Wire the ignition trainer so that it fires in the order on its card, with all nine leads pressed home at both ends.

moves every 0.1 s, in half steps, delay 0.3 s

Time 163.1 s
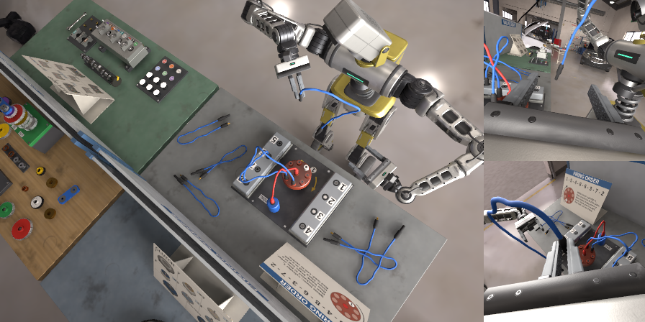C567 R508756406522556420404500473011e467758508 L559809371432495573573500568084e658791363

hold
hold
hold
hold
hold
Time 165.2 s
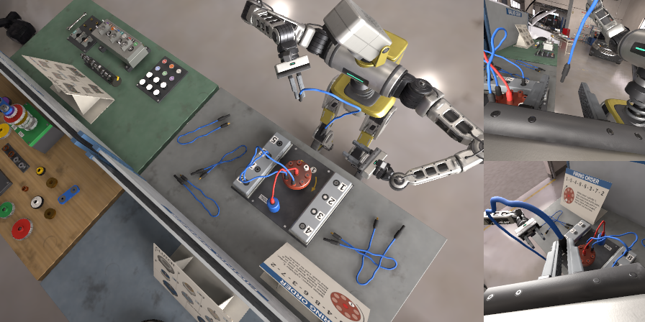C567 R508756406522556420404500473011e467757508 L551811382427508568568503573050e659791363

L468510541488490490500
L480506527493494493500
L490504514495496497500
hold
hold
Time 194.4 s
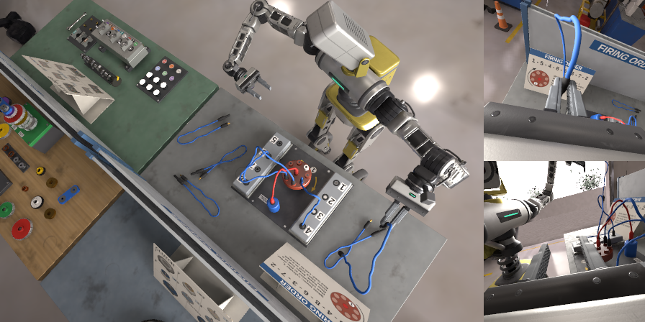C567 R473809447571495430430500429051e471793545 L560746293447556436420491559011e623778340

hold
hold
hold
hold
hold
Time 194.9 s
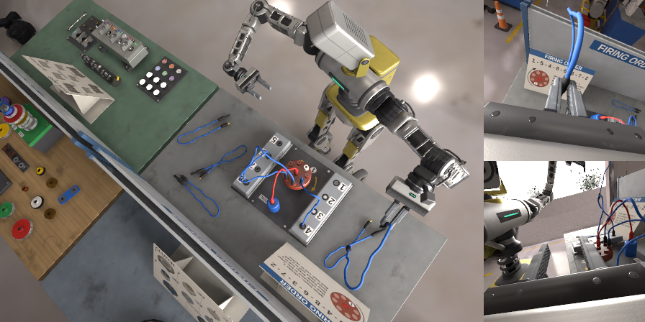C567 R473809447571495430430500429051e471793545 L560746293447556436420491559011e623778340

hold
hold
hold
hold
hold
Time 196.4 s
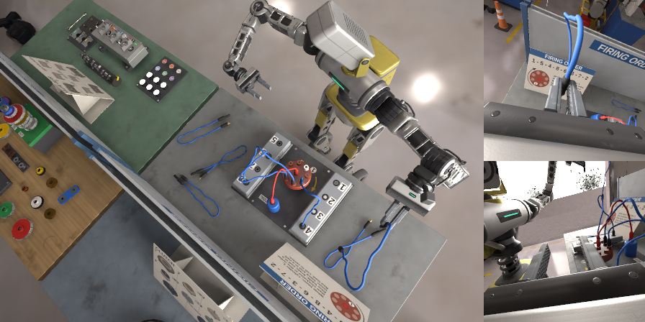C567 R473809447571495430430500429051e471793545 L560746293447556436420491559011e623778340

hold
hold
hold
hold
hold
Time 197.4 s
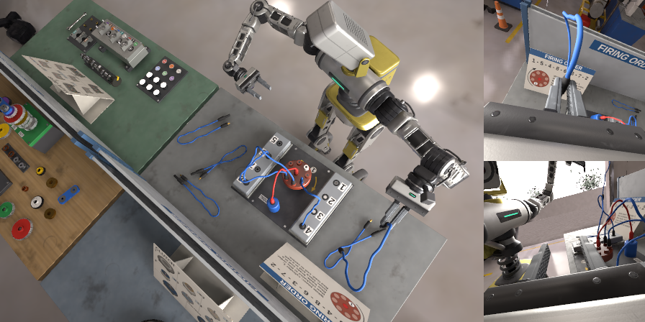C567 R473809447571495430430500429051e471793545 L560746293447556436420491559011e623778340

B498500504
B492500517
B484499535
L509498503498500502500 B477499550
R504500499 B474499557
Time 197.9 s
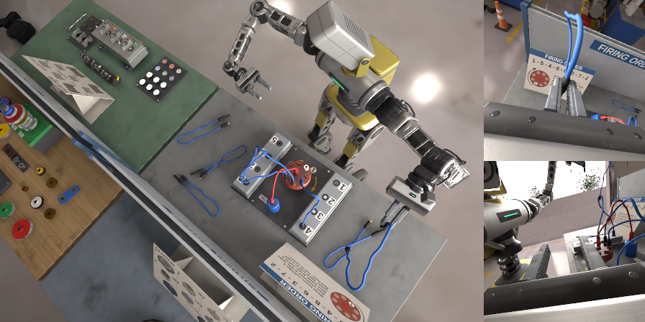C567 R473809447571495430430500429051e470793545 L560746293447556436419491559011e624778341

B474499556
B478499547
B485499532
L496500499 B494500513
R496500501 L491502497
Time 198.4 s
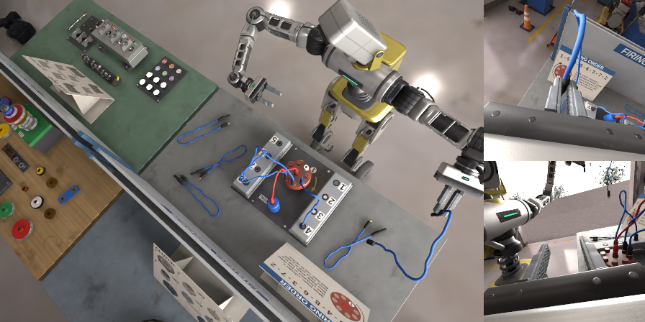C567 R486809437583495444444500417051e465793533 L601746302459555427410490543011e654778360

L493502495
hold
hold
hold
hold
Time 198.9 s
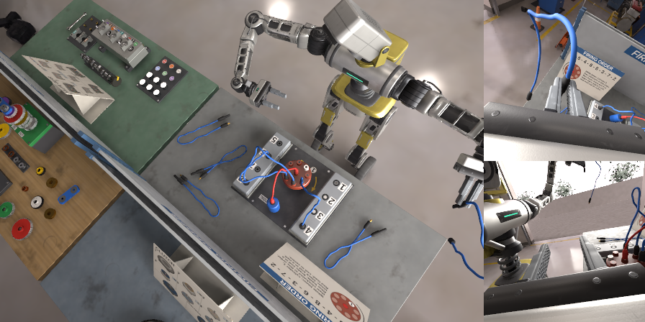C567 R490809435586495449449500414051e465794529 L611746306464555425408490538011e662778367

hold
hold
hold
hold
hold
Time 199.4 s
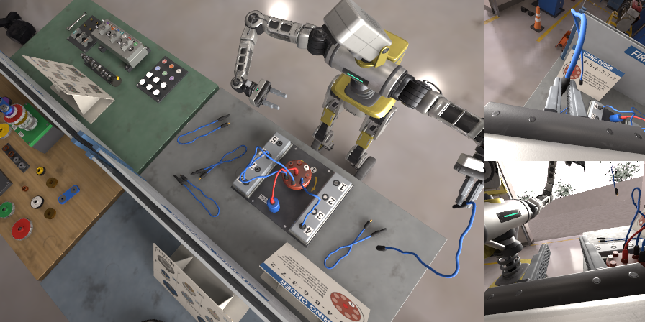C567 R491809435586495449449500414051e465793529 L612746306463555425408490538011e662778367

hold
hold
hold
hold
hold
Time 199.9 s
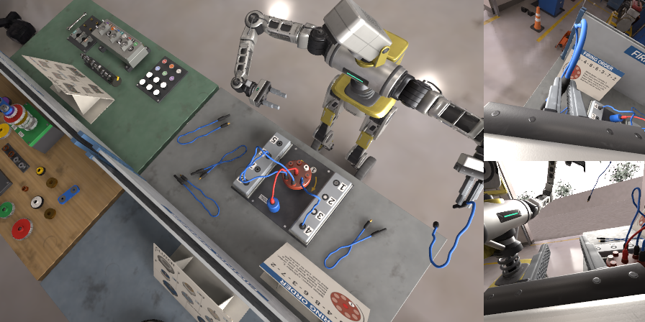C567 R491809435586495449449500414051e465793529 L612746306463555425408490538011e662778367

hold
hold
hold
hold
hold
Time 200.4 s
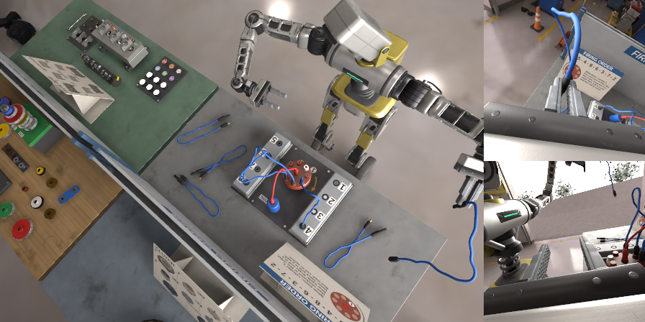C567 R491809435586495449449500414051e465793529 L612746306463555425408490538011e662778367

hold
hold
hold
hold
hold
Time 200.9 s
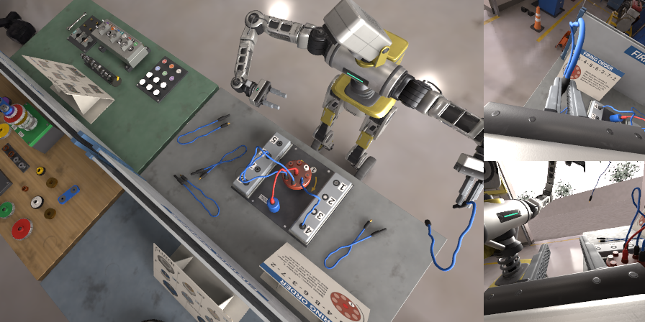C567 R491809435586495449449500414051e465793529 L612746306463555425408490538011e662778367

hold
hold
hold
hold
hold
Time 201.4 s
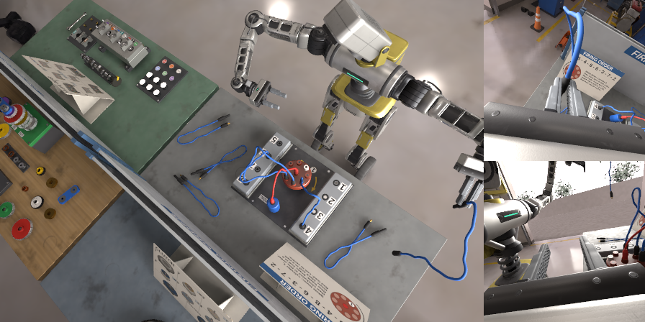C567 R491809435586495449449500414051e465793529 L612746306463555425408490538011e662778367

hold
hold
hold
hold
hold
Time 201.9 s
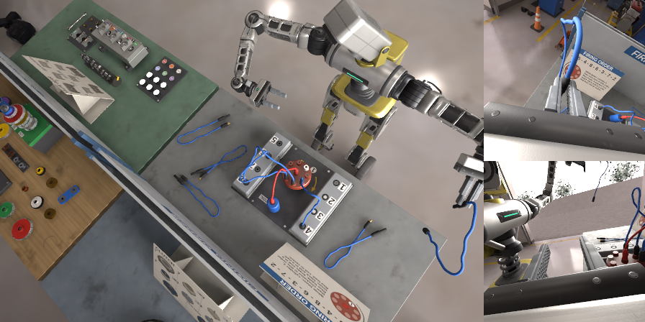C567 R491809435586495449449500414051e465793529 L612746306463555425408490538011e662778367

hold
hold
hold
hold
hold
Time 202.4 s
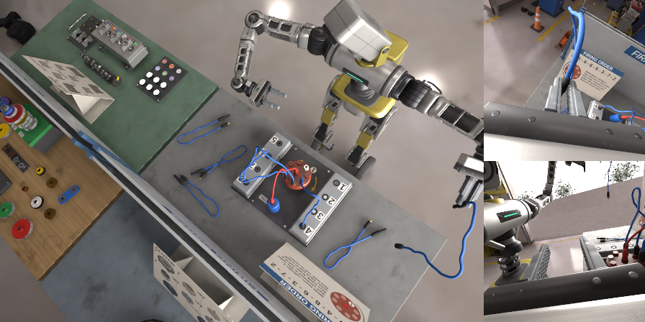C567 R491809435586495449449500414051e465793529 L612746306463555425408490538011e662778367

hold
hold
hold
hold
hold
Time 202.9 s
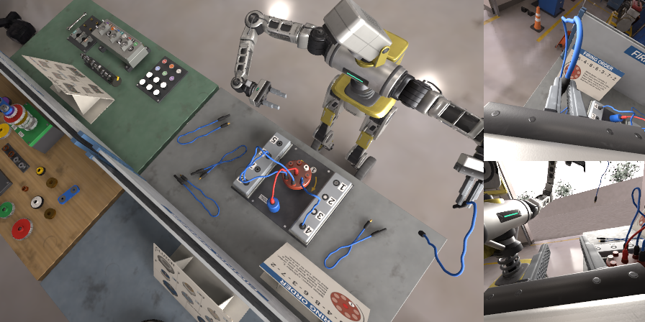C567 R491809435586495449449500414051e465793529 L612746306463555425408490538011e662778367

hold
hold
hold
hold
hold
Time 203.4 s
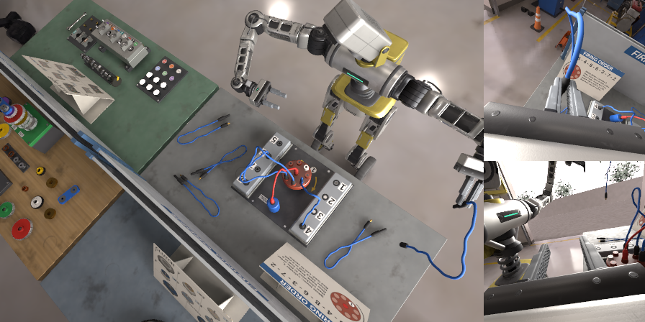C567 R491809435586495449449500414051e465793529 L612746306463555425408490538011e662778367

hold
hold
hold
hold
R500500500500500500534 L486502516500504500500
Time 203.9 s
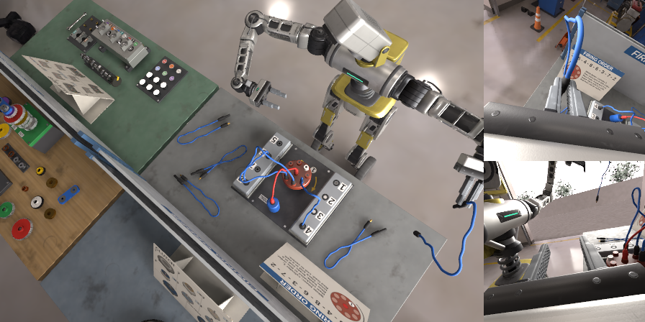C567 R491809435586495449449500414051e465793529 L612746306463555425408490538011e662778367

L471504533500510498500
L455504551500514498500
L441506566502518498500
L432508575502522498500
L429508579502524498500
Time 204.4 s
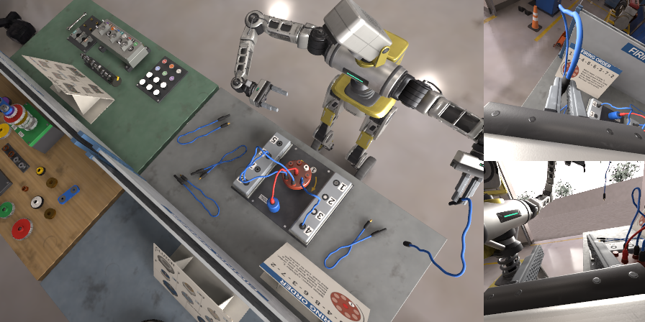C567 R491809435586495449449500414085e465793529 L609746310461555426409491541011e662778367

L429508579501524496500
L429508579499524496500e490482498
L429510581500526498500e490480500
L431508581500528498500
L431508581500530498500
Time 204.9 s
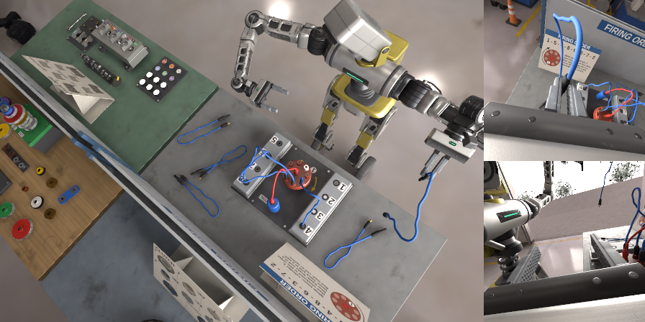C567 R491809435586495449449500414085e465793529 L591748330449557435419493558011e660776366

L429508581498532500500
L427510582498536500500
L430510583498538500500e479482493
L430510583496542503500e481484495
L430510585495546505500
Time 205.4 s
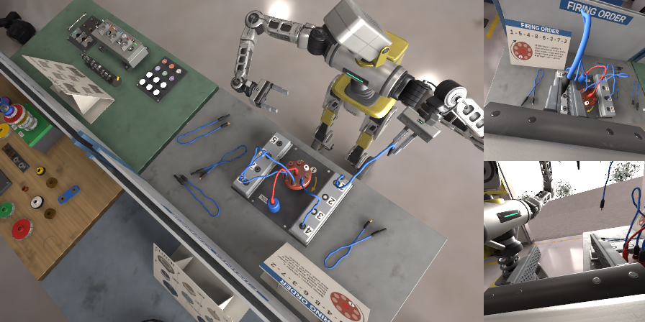C567 R491809435586495449449500414085e465794529 L571751353435558450437496578011e655771365

L430512585495552507500
L430512585497554507500
L435510581497552507500e465496485
L442508573497546507500e466494487
L458506555499534506500
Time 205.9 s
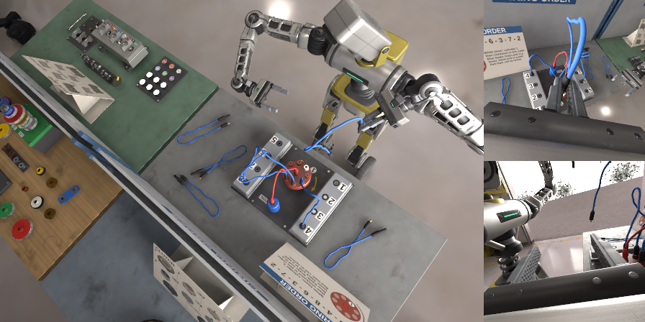C567 R491809435586495449449500414085e465793529 L551754376419555479474498597011e648767362

L473504536499524504500
L487502518
L497500505500504502500
hold
hold
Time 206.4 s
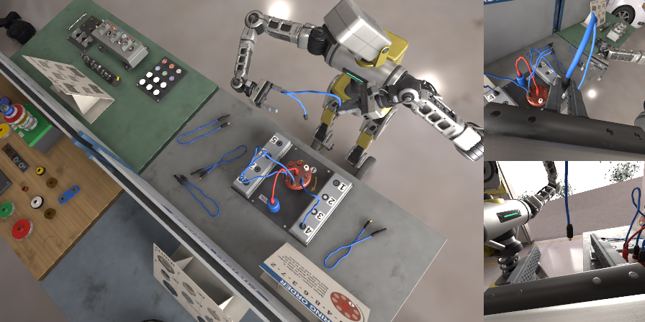C567 R491809435586495449449500414085e465793529 L538757394415551510511500599011e639766358

hold
hold
L498498498
hold
hold
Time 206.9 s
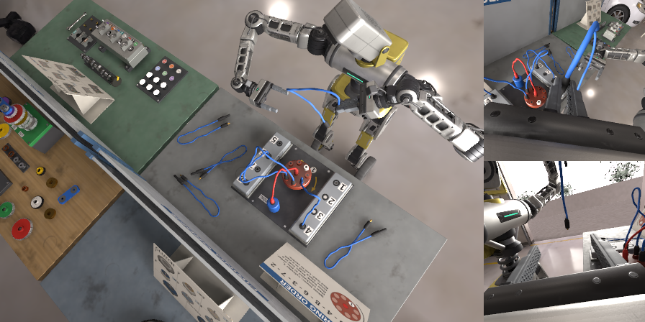C567 R491809435586495449449500414085e465793529 L538757394415551511513500599011e638766358

hold
hold
hold
hold
hold
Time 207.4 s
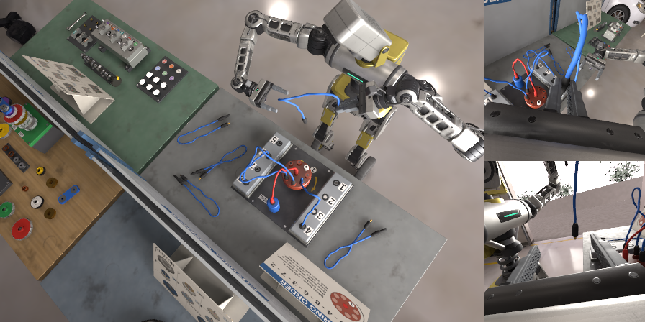C567 R491809435586495449449500414085e465793529 L537757394415551511513500599011e638766358

hold
hold
hold
hold
hold
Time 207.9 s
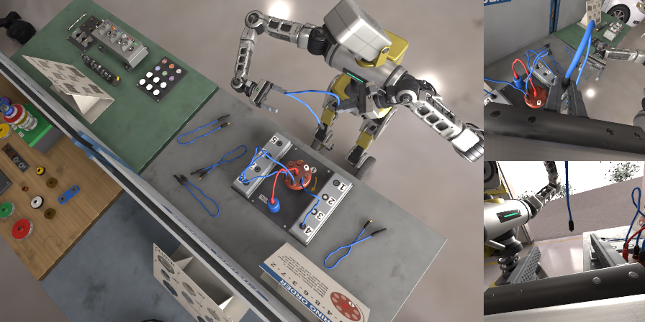C567 R491809435586495449449500414085e465793529 L537757394415551511513500599011e638766358

hold
hold
hold
hold
hold
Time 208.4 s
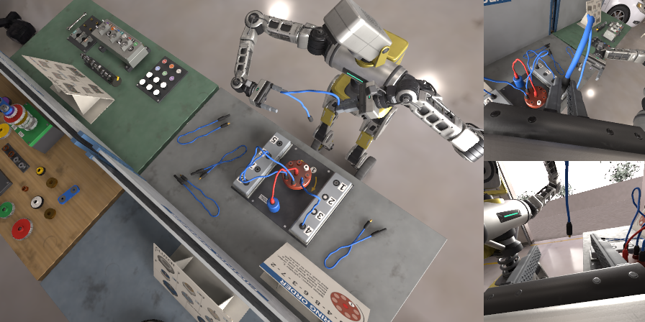C567 R491809435586495449449500414085e465793529 L537757394415551511513500599011e638766358

hold
hold
hold
hold
hold
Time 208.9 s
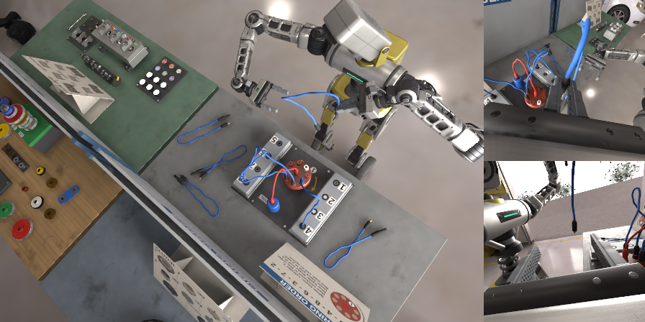C567 R491809435586495449449500414085e465793529 L537757394415551511513500599011e638766358

hold
hold
hold
hold
hold
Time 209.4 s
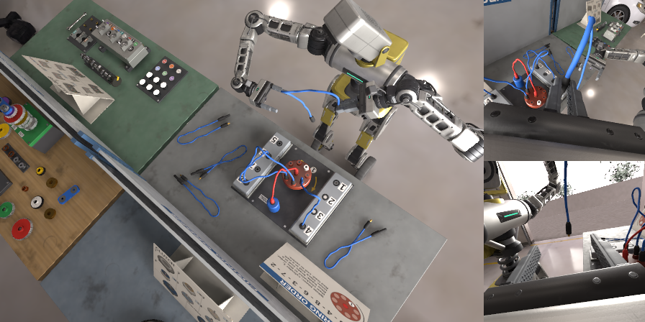C567 R491809435586495449449500414085e465793529 L537757394415551511513500599011e638766358

hold
hold
hold
hold
hold
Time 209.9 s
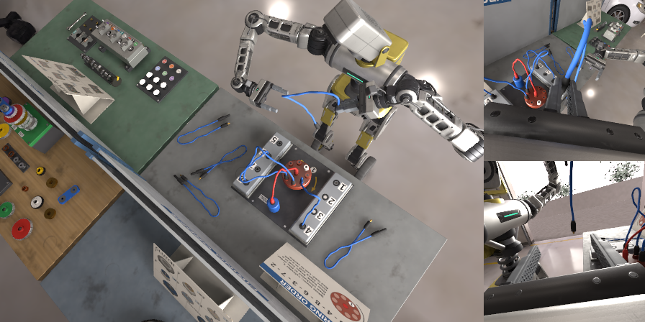C567 R491809435586495449449500414085e465793529 L537757394415551511513500599011e638766358

hold
hold
hold
hold
hold
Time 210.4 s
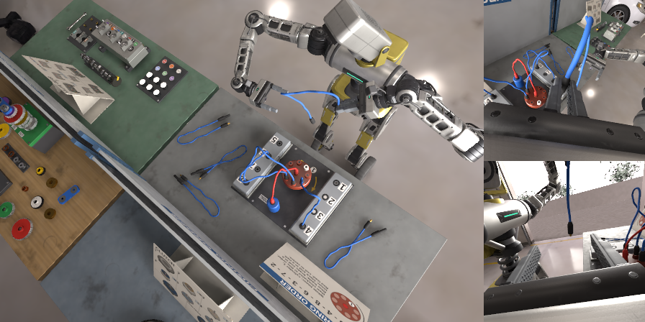C567 R491809435586495449449500414085e465793529 L537757394415551511513500599011e638766358

hold
hold
hold
hold
hold
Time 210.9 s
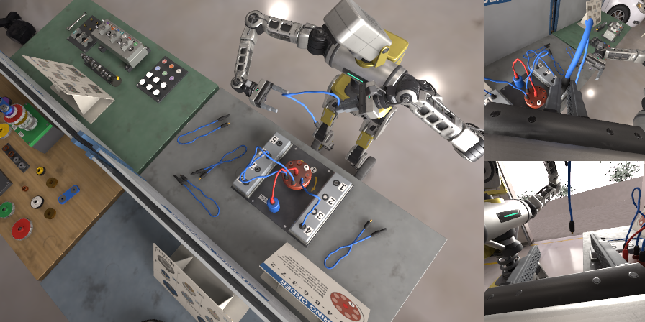C567 R491809435586495449449500414085e465793529 L537757394415551511513500599011e638766358

hold
hold
hold
hold
hold
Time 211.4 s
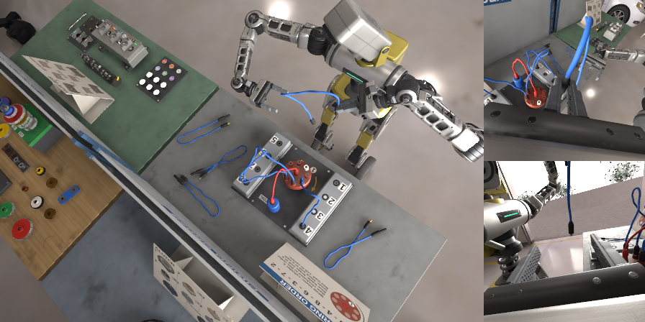C567 R491809435586495449449500414085e465793529 L537757394415551511513500599011e638766358

hold
hold
hold
hold
hold
